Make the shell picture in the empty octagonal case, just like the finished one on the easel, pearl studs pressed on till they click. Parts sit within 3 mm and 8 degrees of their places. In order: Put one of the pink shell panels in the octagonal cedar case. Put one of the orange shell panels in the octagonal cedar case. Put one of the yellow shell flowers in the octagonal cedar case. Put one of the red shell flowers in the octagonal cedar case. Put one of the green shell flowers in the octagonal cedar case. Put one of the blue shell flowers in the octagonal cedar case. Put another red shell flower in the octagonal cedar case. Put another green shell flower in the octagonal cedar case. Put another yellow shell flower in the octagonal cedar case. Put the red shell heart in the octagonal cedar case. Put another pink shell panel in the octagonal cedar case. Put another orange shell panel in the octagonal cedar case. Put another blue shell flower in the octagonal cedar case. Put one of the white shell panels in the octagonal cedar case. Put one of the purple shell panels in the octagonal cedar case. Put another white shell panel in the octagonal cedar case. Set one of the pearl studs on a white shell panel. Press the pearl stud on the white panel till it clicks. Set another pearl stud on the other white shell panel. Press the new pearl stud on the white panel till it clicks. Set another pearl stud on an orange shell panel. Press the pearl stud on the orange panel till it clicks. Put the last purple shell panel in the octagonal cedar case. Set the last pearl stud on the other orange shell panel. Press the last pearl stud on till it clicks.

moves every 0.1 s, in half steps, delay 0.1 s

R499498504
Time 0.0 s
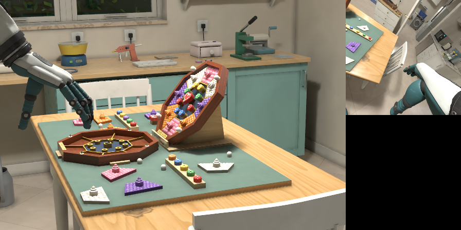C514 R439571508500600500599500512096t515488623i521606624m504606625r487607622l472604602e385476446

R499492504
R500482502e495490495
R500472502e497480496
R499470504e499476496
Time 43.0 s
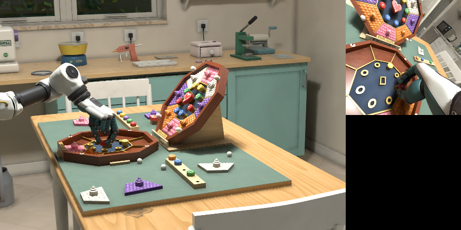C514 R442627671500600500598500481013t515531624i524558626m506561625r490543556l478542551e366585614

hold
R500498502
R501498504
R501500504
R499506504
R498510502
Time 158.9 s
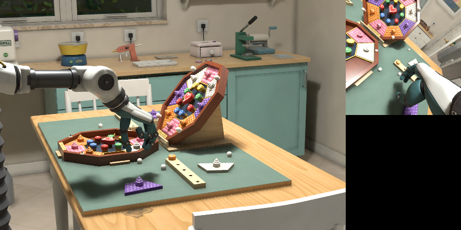C514 R471619620499600501590500543034t515522624i523572625m507571625r490540566l479539559e373554587

R506510392498516500500
R505520400498514500500
R503532430500510498500
R501538462500506500500
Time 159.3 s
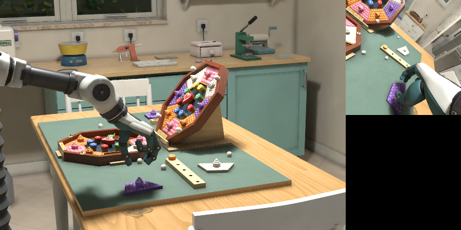C514 R472622601499600501594500534034t515522624i523572625m507571625r490540566l479539559e374547582

R500528488
hold
R498498502
hold
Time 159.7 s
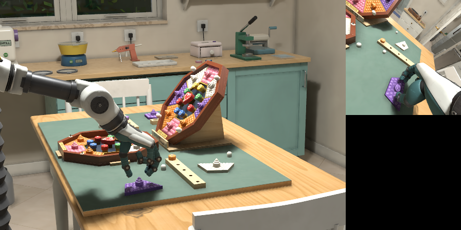C514 R472627598499600501595500533034t515522624i523572625m507571625r490540566l479539559e374550585

hold
R498514502498500498500t500504500i500495500m500495500
R498528502
R497530504t500504500i500495500m500495500
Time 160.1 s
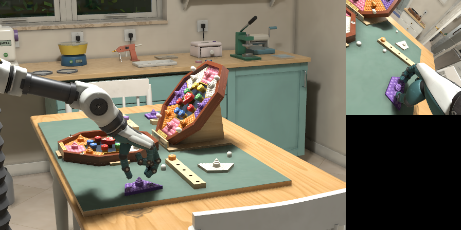C514 R472629598500600500595500533030t515524624i523569625m507569625r490540566l479539559e374551585

R500518502t500504500i500495500m500495500
R500508502i500495500m500495500
Rt500504500i500495500m500495500
Rt500504500i500495500m500495500
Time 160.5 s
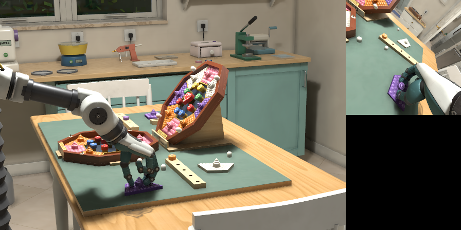C514 R472633598500600500595500533019t515528624i523562625m507562626r490540566l479539559e374555589

Ri500495500m500494500
Rt500499500i500495500m500499500
Rt500504499i500499499m500498499
Rt500510498i499498499m499497498r500500498l500501498
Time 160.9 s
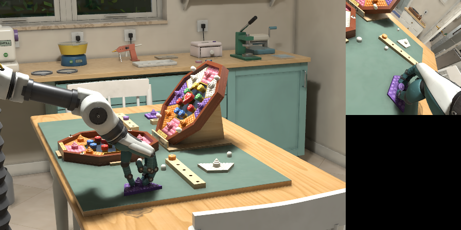C514 R472633598500600500595500533016t515528625i524559626m507560626r490540566l479539559e374555589

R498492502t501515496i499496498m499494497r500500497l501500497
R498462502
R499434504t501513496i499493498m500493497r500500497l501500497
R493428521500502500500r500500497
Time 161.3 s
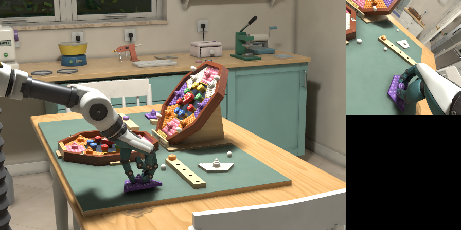C514 R472629598500600500595500533013t516531624i524560625m506560625r490540563l479539557e374553587

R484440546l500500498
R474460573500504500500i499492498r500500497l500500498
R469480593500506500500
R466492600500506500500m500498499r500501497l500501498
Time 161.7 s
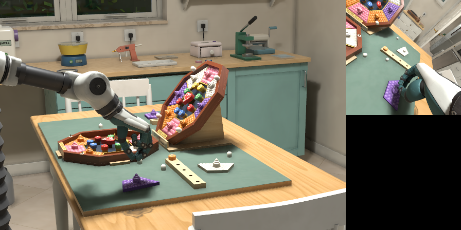C514 R468619611500600500595500530000t516542621i523553624m506553623r490540559l479539554e371547581

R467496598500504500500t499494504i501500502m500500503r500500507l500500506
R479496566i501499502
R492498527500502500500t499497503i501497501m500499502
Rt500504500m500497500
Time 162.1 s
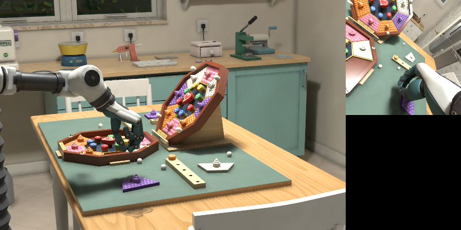C514 R463618624501600500596499528001t515537624i524553626m506553625r491540565l479539559e367556586

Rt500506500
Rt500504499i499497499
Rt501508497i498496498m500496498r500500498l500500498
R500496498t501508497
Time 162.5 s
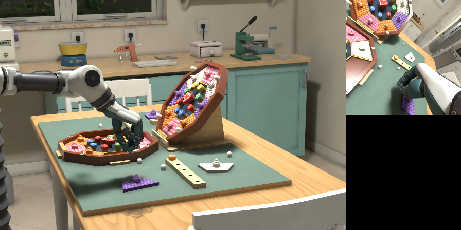C514 R464619624501600500596499527000t515541624i524550625m506551625r491540566l479539559e367556586

R506496483500504500500t500500499i500504500m500504500
R513498463500508502500t500487501i501515501m500515501r500500501l500500501
R520498442500510500500t500481501i502517501m501520501
R523504432500512500500t500482501i500517500m500517500
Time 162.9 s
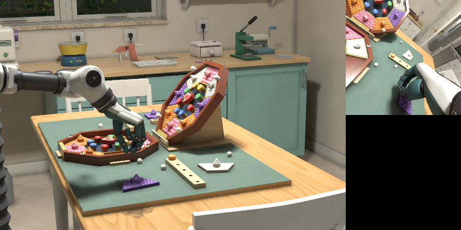C514 R465618619500600500597500524007t515536624i524558626m506559625r491540565l479539558e368554585

R521518432500512500500l500500501
R518530442500510500500
R511534463500508500500
R506530483
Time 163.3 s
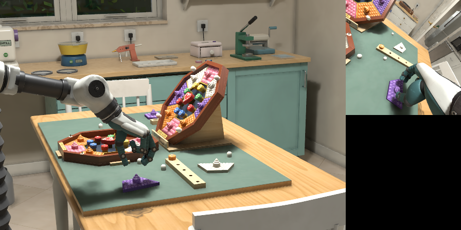C514 R470624605500600500599500516034t515522625i524571625m506572625r491540566l478539560e370553585

R500518498
hold
hold
hold
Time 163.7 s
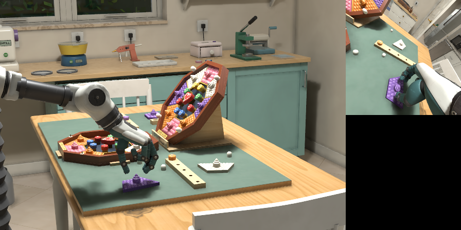C514 R470627604500600500599500516034t515522625i524571625m506572625r491540566l478539560e370555587

R498514500t500504500i500498500m500498500
R498528500t500507500i500495500m500495500
R500530502
R500520502t500506500i500495500m500495500
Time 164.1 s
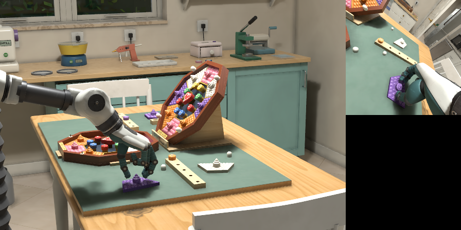C514 R470632604500600500599500516025t515528625i524567625m506568625r491540566l478539560e370558590

Rt500505500i500495500m500495500
R498500502t500505500i500495500m500495500
Rt500505500i500495500m500495500
Rt500501500m500495500
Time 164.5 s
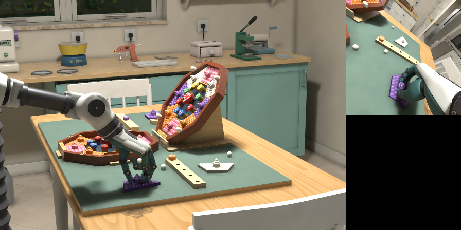C514 R470633604500600500599500516016t515532625i524563626m506563625r491540566l478539560e370560591

Rt500504498i500498499m500499499
Rt501510497i499497499m500498499r499500498l501500498
Rt501515495i499495498m500496498r500500497
R498492502i499494498m500495498l501500497
R500464500i499493498m499494497r500500497
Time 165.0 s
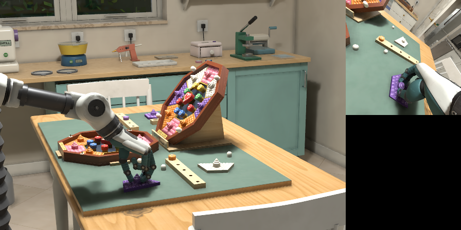C514 R470633604500600500599500515014t515533624i524562625m507563625r490540564l479539558e370559591

R499434504r500500497l501500497
R493426525498502500500
R481438550500504500500r500500497l500500498
R473460579500506500500l500500498
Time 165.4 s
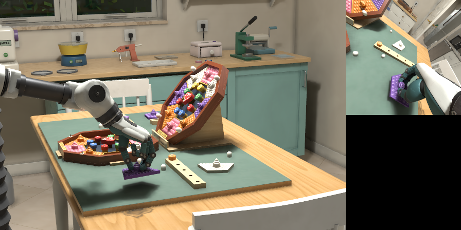C514 R469622607500600499599500515013t515534624i524562626m505562625r491540561l480539555e369551583

R467480598500508500500
R465494610500510500500r500501498l500501498
R465496612500510500500
R465498610500508500500
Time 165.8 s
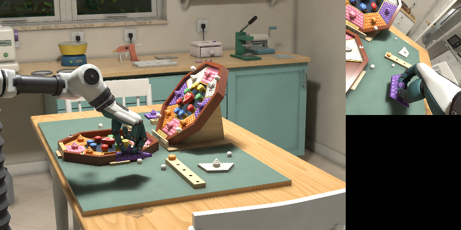C514 R463618626500600500600500508013t515534624i524562626m505562625r491540558l479540553e364565594

R465498608500508500500i498492497r499501499l500501499
R465500608500508500500
R466502606500508500500
R470514591500508502500i499493498r500501499l500501499
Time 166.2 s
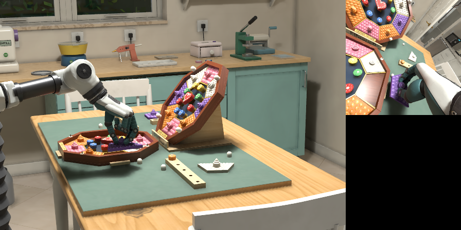C514 R457618646501600500600499503013t515534624i524562625m505562624r490541557l478541552e358578612

R477524570500506502500
R487528541
R494520515
R500510500
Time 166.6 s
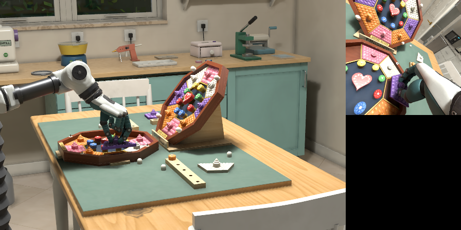C514 R452623660500600499600500499013t515534624i524562625m505562624r490542556l478542551e353585632

hold
hold
R497496504
hold
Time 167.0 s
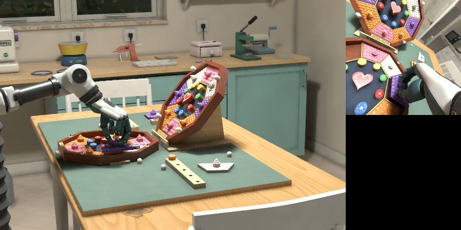C514 R452624660500600500600500499013t515534624i524562625m505562624r490542556l478542551e353585632

R497500504500504500500
R496504503500510498500
R496506503500510498500
R496508501500506500500
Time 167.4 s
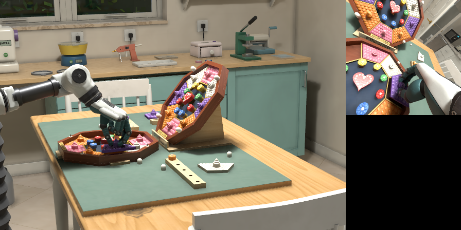C514 R451625661500600500600500495013t515534624i524562625m505562624r490542556l478542551e352585634

R498508502
R500510502
R500510502
R500510502
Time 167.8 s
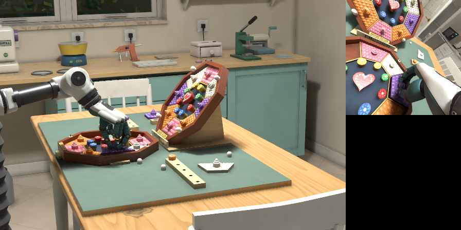C514 R451627661500600500600500493013t515534624i524562625m505562624r490542556l478542551e351585635

R498510502i498492498m501495499r500501499
R498510502t501506498i500498499m501497499
R498496502t500501500i500501501m501499501r500500501l500499501
Rr500499503l501499502
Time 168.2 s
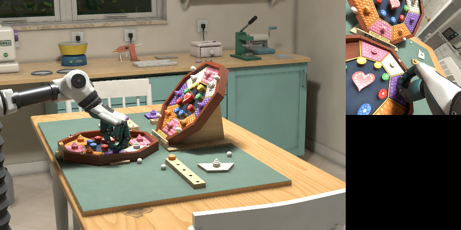C514 R451629661501600500600499493004t516539623i523557624m506560624r490543556l478542551e351585635

R500498502l501499503
Rt500502500r500500503
Rm500499499
Ri500499499
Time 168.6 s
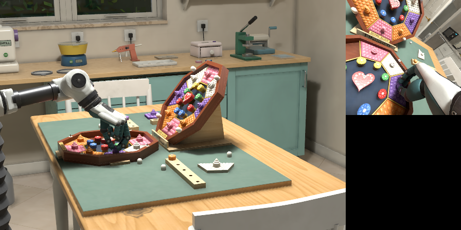C514 R451628661500600500600500493005t516539623i523558625m507560625r490542559l479541554e351585635

R500500500504500501500t500503499i500498499m500498499
R500498498512498504500
R501498496520496505500i500499500
R503498494524496505500m500497499
R503498494524496505500
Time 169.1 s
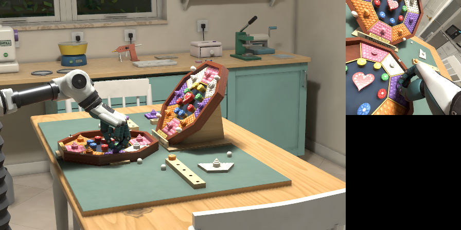C514 R451628660499600507600502495004t516540623i523557624m507560624r490542560l479541554e352584630

R503496494522496505500r500499500
R501496494522498505500m499498500l500499501
R503496494524498505500
R503500496520498505500
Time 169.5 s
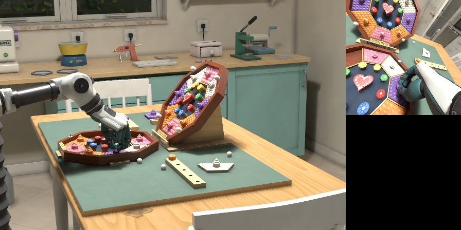C514 R452628659495597523600506498002t516540623i523557624m506558624r490541560l479541554e354581620

R502504498510498501500r499501499l500500499
R500508502t500501500l500501499
R498512502
R500496502t500502500r500500499l501501499
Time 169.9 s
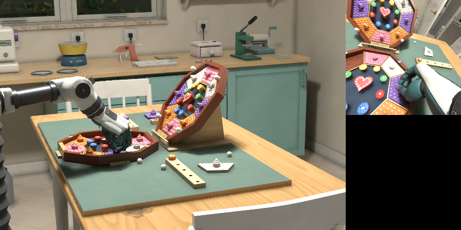C514 R452628659493595532600507500002t516540623i523557624m506557624r490542559l478540554e356579614

hold
Ri500499500
Rt500502499m500499500
Ri500499500
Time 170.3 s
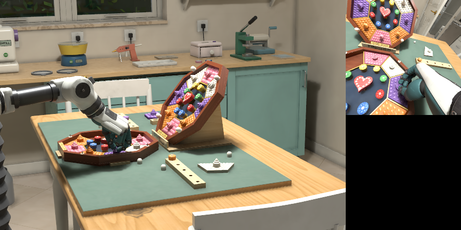C514 R452628659493595531600508500001t516541623i523556625m506557624r490542558l479541553e356579614

Rt500503499
R498498502t500501500
R496498499500502500500
hold
R498504500
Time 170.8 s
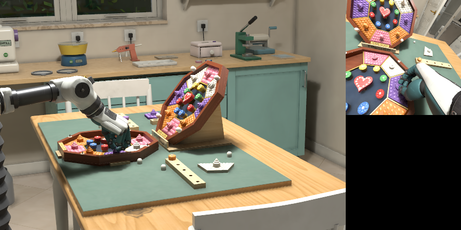C514 R452628659493595532600508499000t515541623i523556625m506557624r490542558l479541553e355579614

R498508502
R498512502t500501500i500498500
R500496502t501502499
hold
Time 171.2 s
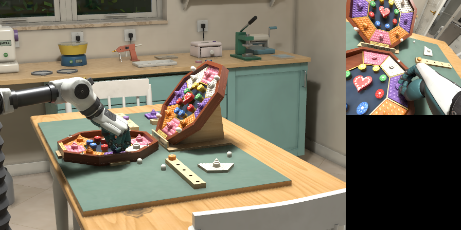C514 R452628658493595532600507499001t515541623i524557625m506556624r490542558l479541553e355579614

Ri499497499m500499500
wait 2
R498498502
Rt501502500
R502498502
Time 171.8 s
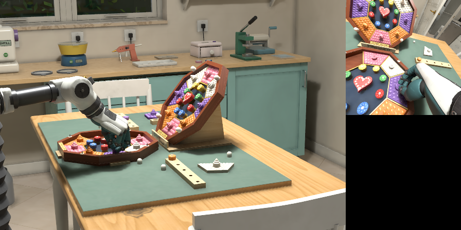C514 R452628659493595532600508499000t515542622i523556625m506556624r490542558l479541553e355579614

R504498503
R504504503i500498499
R502508502t500501500i500499500
R500512502t500503500i500499500
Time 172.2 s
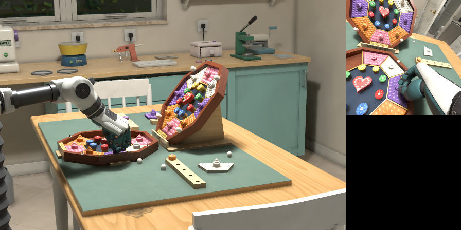C514 R452628659493595532600507499000t515542623i523555624m506556624r490542558l479541553e356579614

R500498502t500503499
hold
Rt501503499i500498499m500499500
R499498504
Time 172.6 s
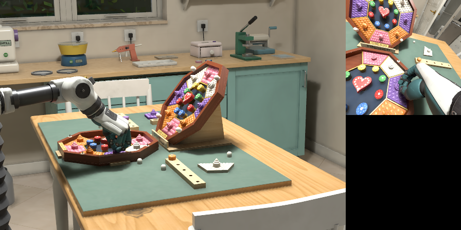C514 R452628658493595532600508499000t515543623i523555625m506555624r490542558l479541553e356579614

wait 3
R500498502
R500500502r500500501l500499501
R500504502
R498510502
R500498502
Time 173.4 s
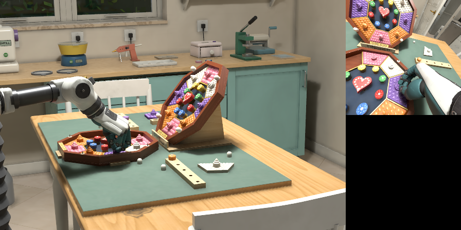C514 R452628658493595532600507499000t515543623i524555624m506555624r490542559l478540554e356579614

hold
Ri499498500r500500501
hold
hold
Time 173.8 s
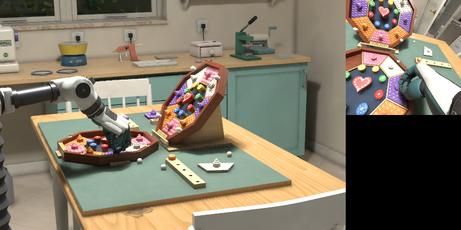C514 R452628658493595532600508499000t515543623i523555625m506555624r490542560l478540554e356579614

hold
R498482502
R498466502498500500500
R499464504486500496500t501502499i500498499
R499478506476498495500t501503499m500499499r500500499
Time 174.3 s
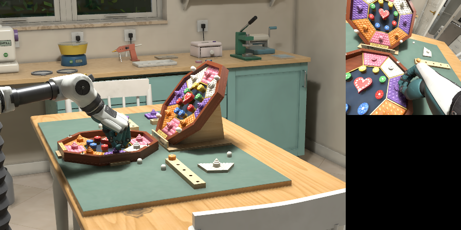C514 R452625658493595531600508499000t515544623i523554625m506555624r490542560l478540554e356578613

R499486510473498494500t500499502i501497501m501498501r500499506l501499506
R499490506480500495500
R499494504i500496500m500497501
Rt500501500m500499500l500500501
